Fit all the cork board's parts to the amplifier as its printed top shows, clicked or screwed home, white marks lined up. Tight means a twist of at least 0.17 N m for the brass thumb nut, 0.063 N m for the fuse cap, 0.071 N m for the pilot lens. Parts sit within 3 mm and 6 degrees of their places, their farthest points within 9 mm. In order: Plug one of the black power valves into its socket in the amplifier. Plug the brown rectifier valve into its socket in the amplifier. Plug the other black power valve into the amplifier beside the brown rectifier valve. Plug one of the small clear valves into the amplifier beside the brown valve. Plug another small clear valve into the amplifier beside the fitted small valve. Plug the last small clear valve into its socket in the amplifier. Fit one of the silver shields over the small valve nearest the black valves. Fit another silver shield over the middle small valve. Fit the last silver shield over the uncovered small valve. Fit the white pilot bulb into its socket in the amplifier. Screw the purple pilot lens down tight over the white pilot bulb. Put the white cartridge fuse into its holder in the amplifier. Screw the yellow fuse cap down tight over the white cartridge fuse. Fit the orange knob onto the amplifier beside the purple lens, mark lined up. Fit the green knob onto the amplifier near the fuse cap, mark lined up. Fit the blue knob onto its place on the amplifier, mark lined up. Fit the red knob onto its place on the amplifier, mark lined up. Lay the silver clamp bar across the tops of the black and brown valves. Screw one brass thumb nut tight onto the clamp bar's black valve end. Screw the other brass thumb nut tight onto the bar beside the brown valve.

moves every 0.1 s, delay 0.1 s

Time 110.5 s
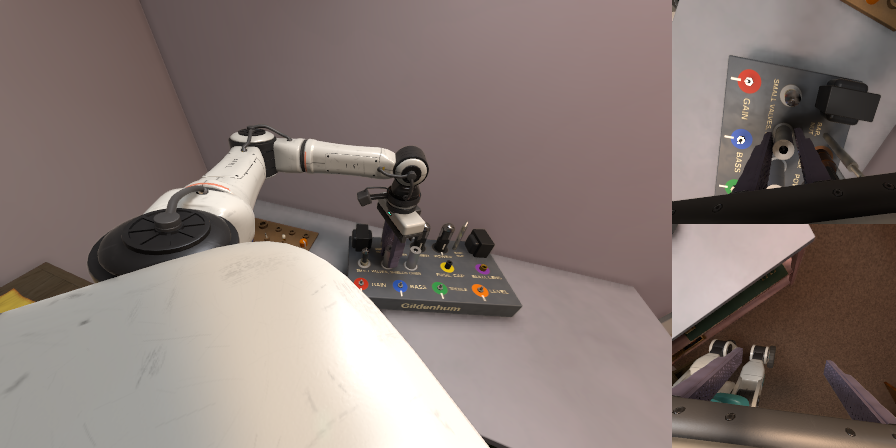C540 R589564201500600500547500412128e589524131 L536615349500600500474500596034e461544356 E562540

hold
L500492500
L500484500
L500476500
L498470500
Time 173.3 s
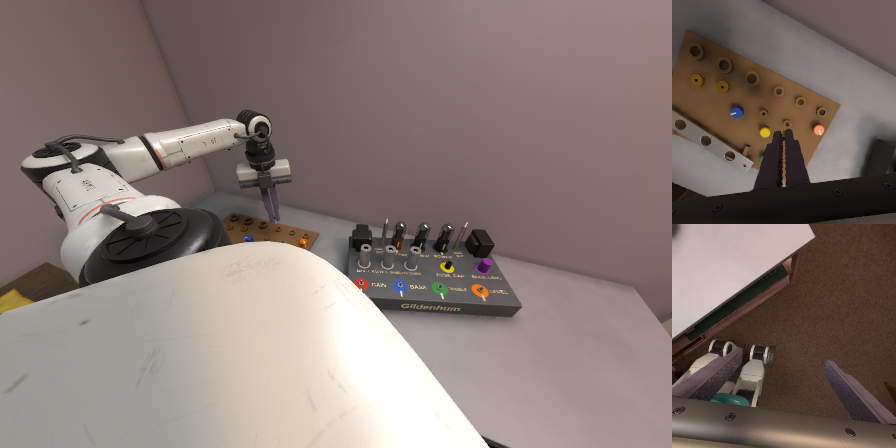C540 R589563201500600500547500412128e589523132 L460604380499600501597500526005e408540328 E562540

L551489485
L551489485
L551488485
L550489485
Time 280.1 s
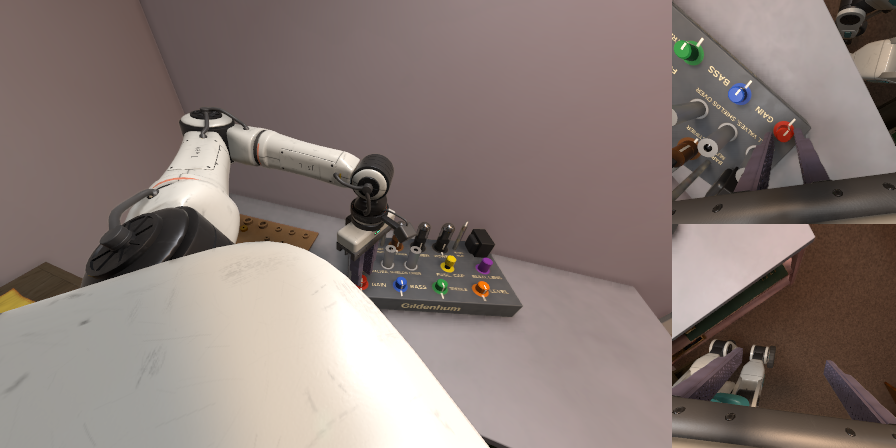C540 R589564201500600500547500412128e589524132 L516612333500600500431500428032e444536353 E562540

L500504500
L500507500
L500508500
L500506500
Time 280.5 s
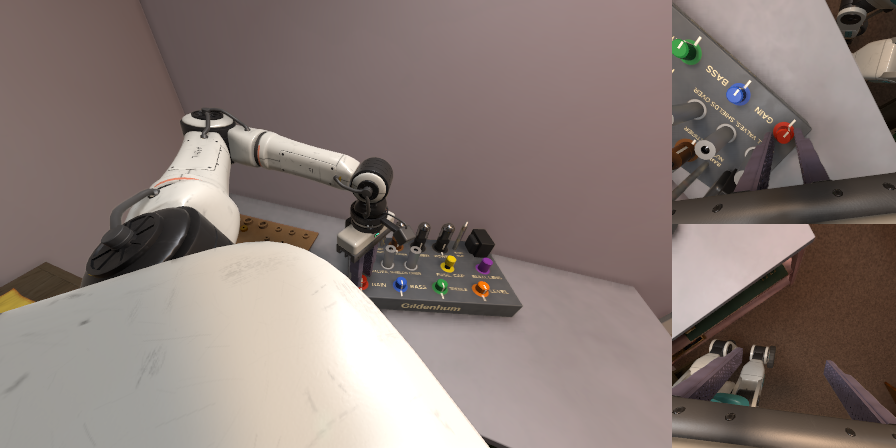C540 R589564201500600500547500412128e589524131 L516615333500600500431500428032e444536353 E562540

L500503500
hold
L500501500500500500468
hold
hold
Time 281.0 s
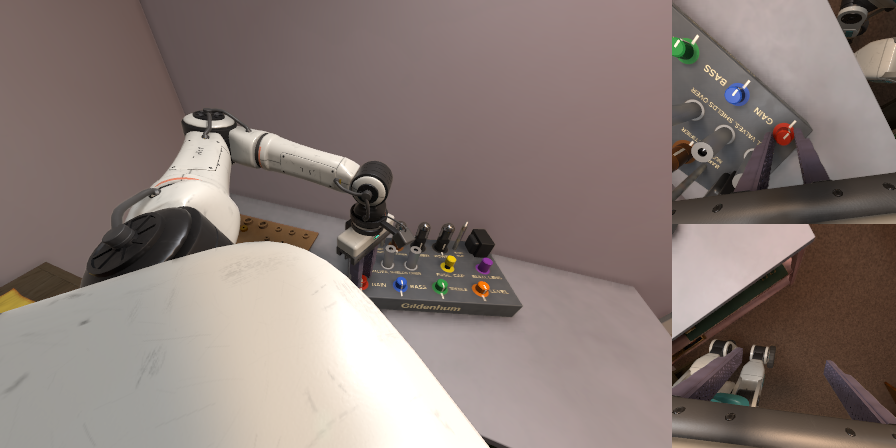C540 R589564201500600500547500412128e589524132 L516616333500600500431500428032e445536353 E562540

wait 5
L500499500
L500498500
hold
hold
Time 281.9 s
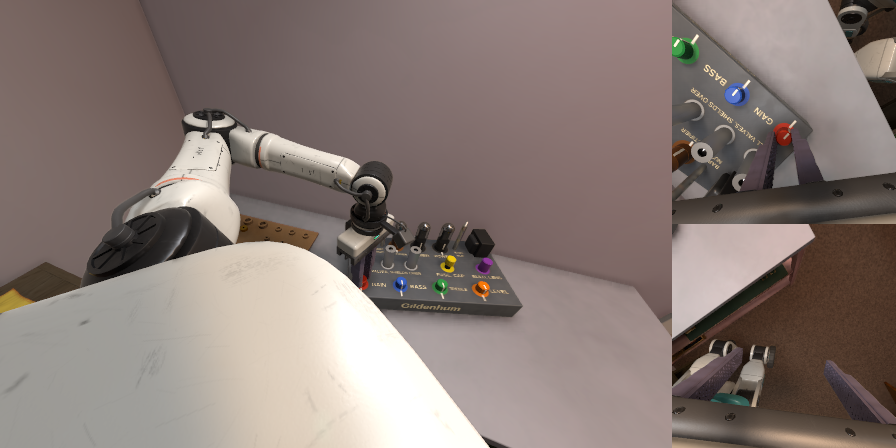C540 R589564201500600500547500412128e589524131 L516615333500600500431500428024e445536353 E562540

L500502500
L500504500500500500510
L500503500500500500508
L500501500
L500500500
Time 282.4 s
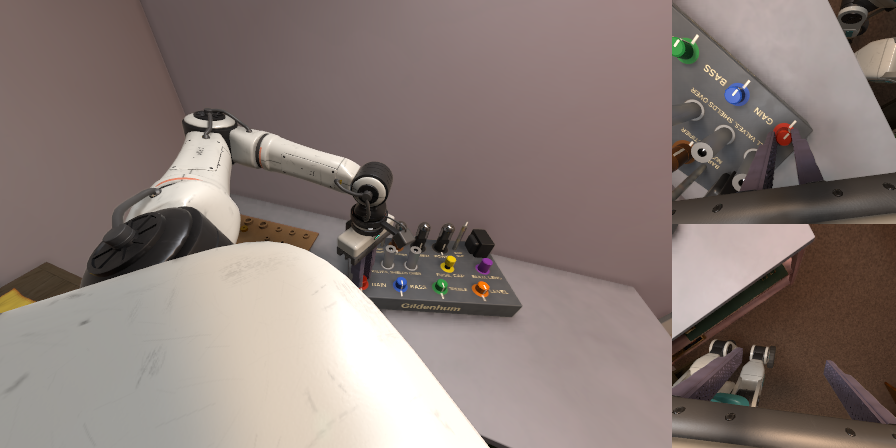C540 R589564202500600500547500412128e589524132 L516616333500600500431500428024e445536353 E562540

hold
hold
hold
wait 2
L499494500500501500500
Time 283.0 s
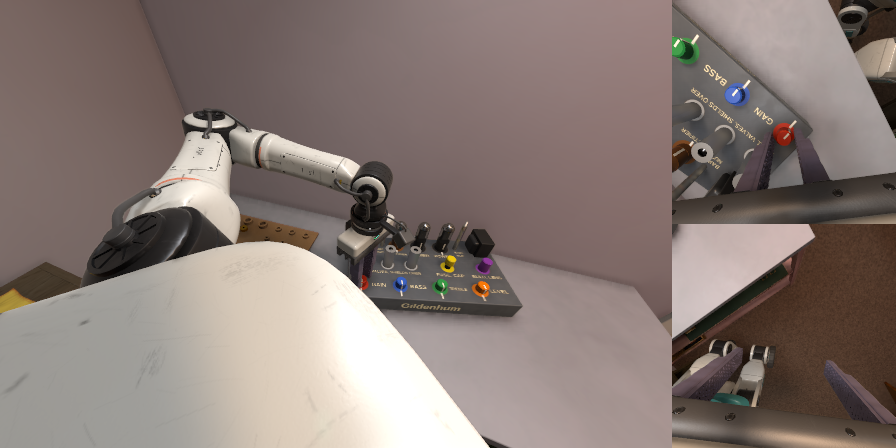C540 R589564201500600500547500412128e589524131 L516616333500600500431500428032e445536353 E562540

L497487501500503500517
L487485504500509500500
L474487508500516501500
L461493513500524501500
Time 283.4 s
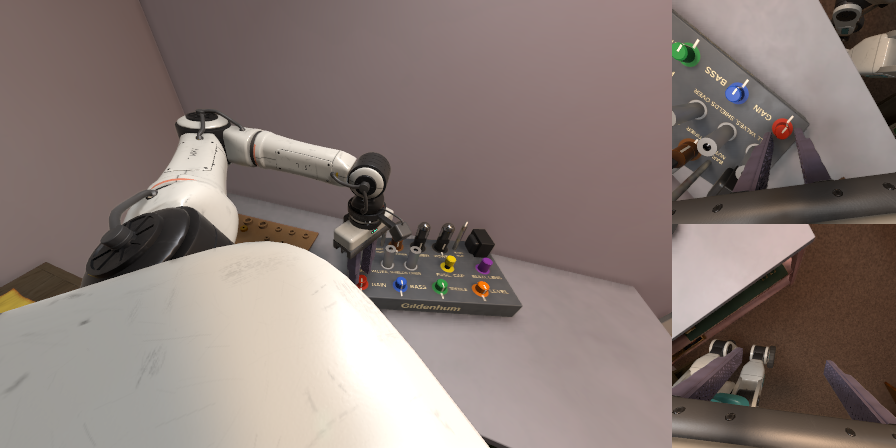C540 R589564201500600500547500412128e589524132 L514611334500600500426500433044e441537352 E562540

L452499516500530500500e448529468
L449504516500536500500e449533461
L450506516500539501500e455526459
L450506516500541501500e459508458
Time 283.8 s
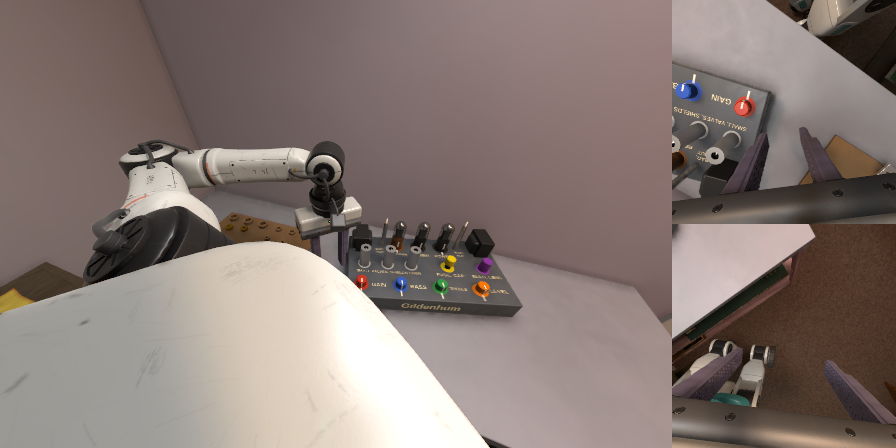C540 R589564201500600500547500412128e589524131 L492610341501600500402501478049e415551334 E562540

L451505516501542501500e462493458
L451505516501543501500e469494459
L452505516501544501500e476499461
L452505516500545501500e480500463
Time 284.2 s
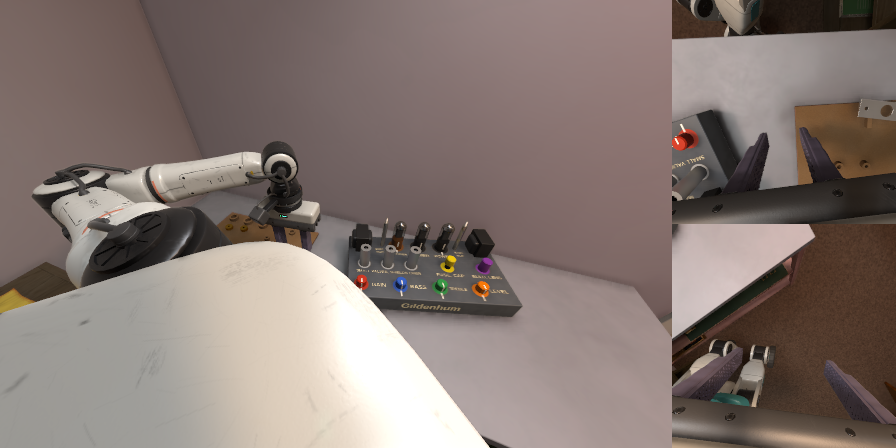C540 R589564201500600500547500412128e589524132 L470613348500600500408500540049e400550315 E562540

L452505516500545501500e484496467
L451506516500545500500e487496469
L451506516501545500500e490496472
L450505517501544501500e492494477
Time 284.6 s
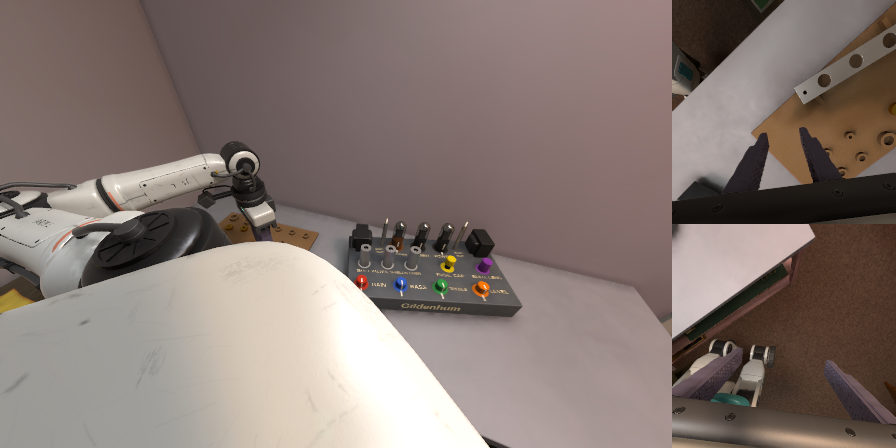C540 R589564201500600500547500412128e589524131 L448615355501600499454501589049e394548301 E562540

L450505517501543501500e495492484
L450506516500540501500e496495487
L450507516500537501500e498497492
L455510515501532500500e499499495
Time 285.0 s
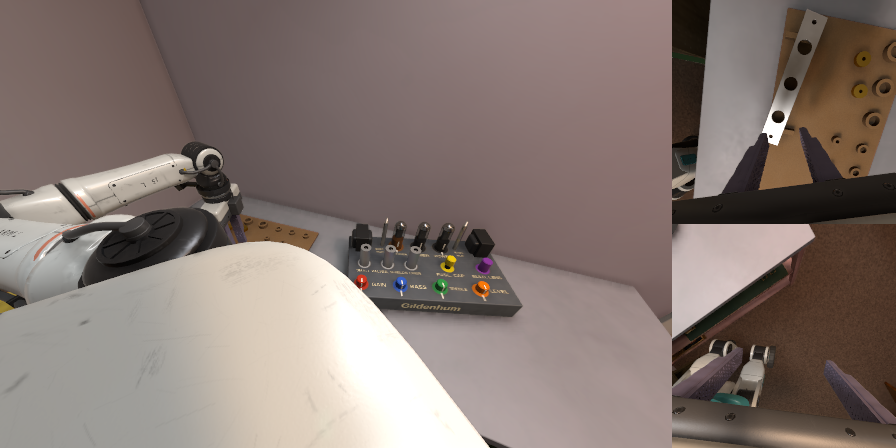C540 R589564201500600500547500412128e589524132 L426617362500600500514500599049e393546295 E562540

L463514512501526500500e500501499
L476516508500518501500e501504502
L488514505500511501500
L496509502501505501500
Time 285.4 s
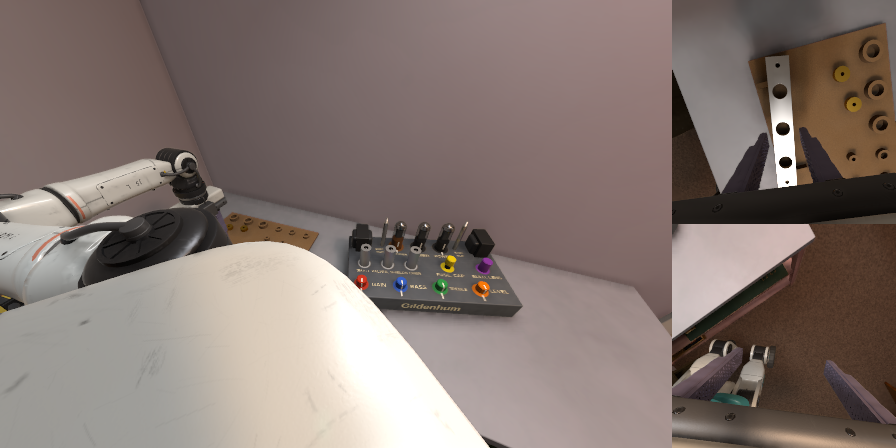C540 R589564201500600500547500412128e589524131 L412624367501600499547500588049e393548295 E562540

hold
hold
hold
L501504499
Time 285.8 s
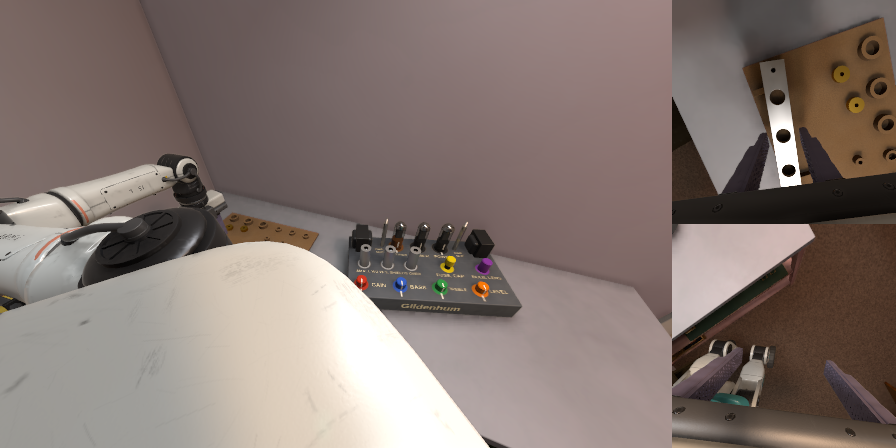C540 R589564201500600500547500412128e589524131 L411625367500600500549500587049e393548295 E562540

L501508498
L501508499
L501506500e500496503
L500504500e500494504
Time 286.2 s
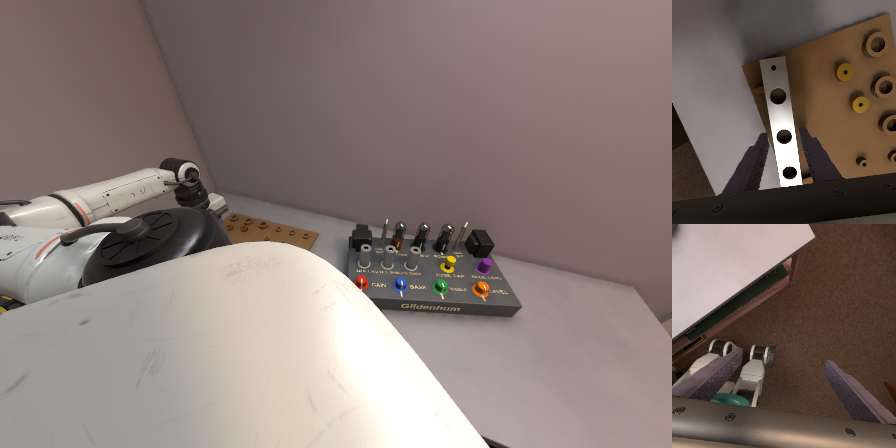C540 R589564201500600500547500412128e589524131 L412628367500600500549500587049e393548295 E562540

hold
hold
L500500500500500500460
L500500500500500500460
L500500500500500500460e500495502
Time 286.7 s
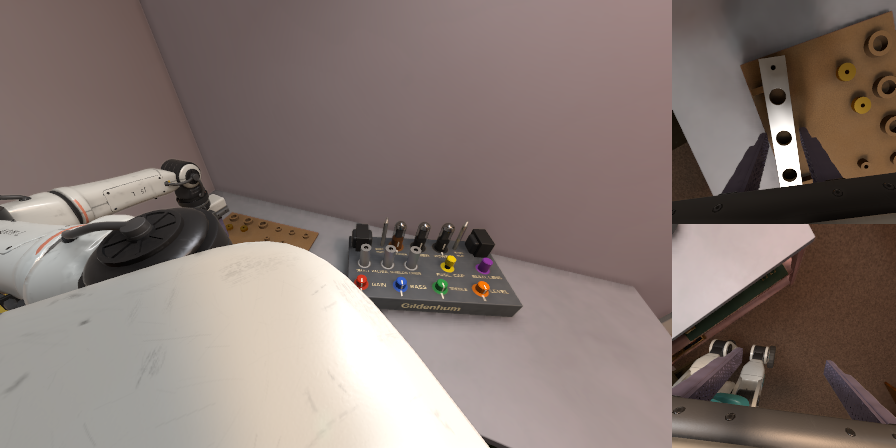C540 R589564201500600500547500412128e589524132 L412628367500600500549500587049e393546295 E562540

Le500492503
L500501500500500500490
L500501500500500500490
L500501500500500500490
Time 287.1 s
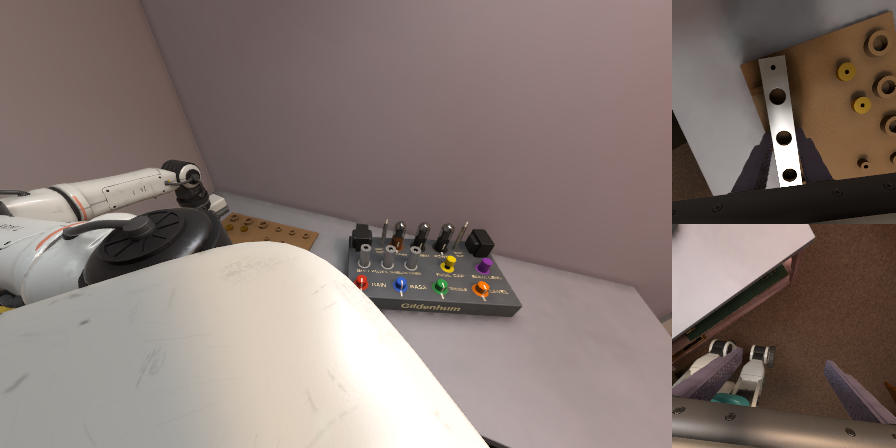C540 R589564201500600500547500412128e589524132 L412628367500600500549500587036e393545296 E562540

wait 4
L500494500
L500485500
L502476500500499500500
L506471499e499491498
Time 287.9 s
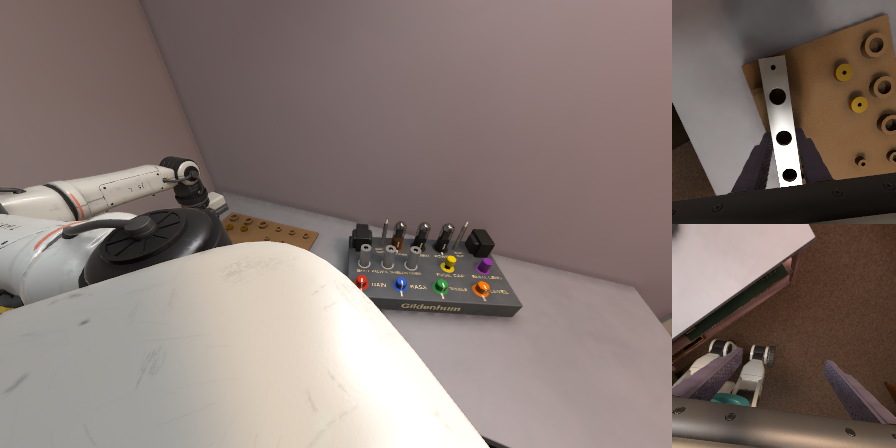C540 R589564201500600500547500412128e589524131 L412625367500600500549500587036e393543295 E562540

L518471499500498500500e500492502
L533473500500497500500e502495509
L544478500499497500500
L550482499499497499500
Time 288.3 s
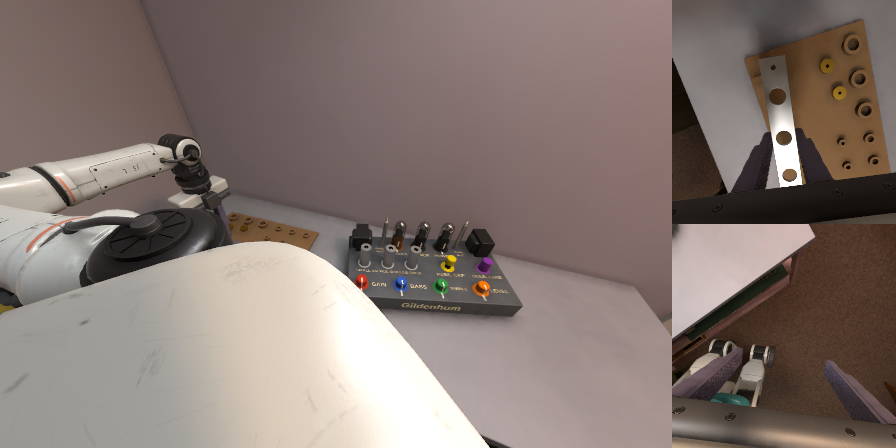C540 R589564201500600500547500412128e589524132 L422612367499600501545500589036e393539299 E562540

L552484499500497499500
L552485500500496500500e509499527
L552485499500496500500e513502531
L552485500500496499500e515500532
